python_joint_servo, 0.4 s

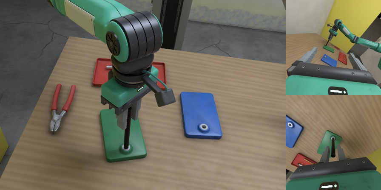R joints 73 19 -60 61 -116 102 165, 754 -174 131, 0 -1 -100, 76 -65 1, 26. L joints 34 28 2 84 -71 87 -42, 655 271 239, 19 -98 -7, -93 -20 32, 110. Torso joints 612. Camera 1148 -179 613, -69 5 -72, -1 100 8
right.servo_j([1.282, 0.339, -1.055, 1.069, -2.029, 1.781, 2.886])
right.gripper.move(0.026)
left.servo_j([0.590, 0.492, 0.026, 1.474, -1.235, 1.511, -0.728])
left.gripper.move(0.110)
torso.move(0.612)

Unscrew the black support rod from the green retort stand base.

right.servo_j([1.283, 0.337, -1.056, 1.066, -2.028, 1.781, 2.878])
right.gripper.move(0.000)
